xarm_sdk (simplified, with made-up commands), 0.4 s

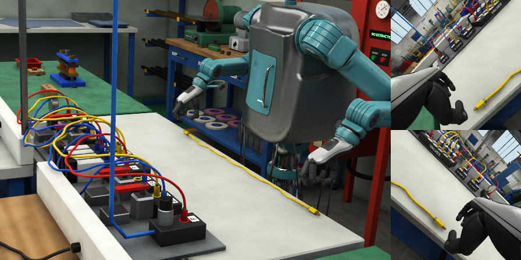R 284 -298 46, 0 0 -100, 98 18 0, 16, tips 17 25 107, 17 69 108, 7 44 74. L 154 494 84, 0 1 -100, -99 -15 -1, 16, tips 17 -25 106, 17 -69 107, 6 -43 74. Base. Camera 905 1760 633, -29 -91 -28, -96 29 6
right.set_servo_cartesian([284.2, -297.8, 46.2, -179.9, -0.1, 100.6])
right.set_gripper_position(141)
right.move_thumb(17.2, 25.4, 106.6)
right.move_index(17.2, 69.0, 107.8)
right.move_middle(6.6, 43.8, 74.4)
left.set_servo_cartesian([154.3, 494.5, 84.0, -179.7, 0.4, -81.4])
left.set_gripper_position(144)
left.move_thumb(17.0, -24.8, 106.2)
left.move_index(17.0, -69.1, 107.2)
left.move_middle(6.5, -43.1, 74.4)
base.move(0.0, 0.0, 0.0)

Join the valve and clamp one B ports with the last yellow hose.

right.set_servo_cartesian([284.2, -298.0, 46.1, -179.9, -0.1, 100.6])
right.set_gripper_position(147)
right.move_thumb(16.6, 25.2, 106.5)
right.move_index(17.1, 68.5, 107.9)
right.move_middle(6.6, 43.9, 74.5)
left.set_servo_cartesian([141.3, 484.1, 49.2, -180.3, 0.2, -80.9])
left.set_gripper_position(143)
left.move_thumb(16.9, -24.7, 106.2)
left.move_index(16.7, -68.9, 107.1)
left.move_middle(6.5, -43.1, 74.6)
base.move(0.0, 0.1, 0.0)
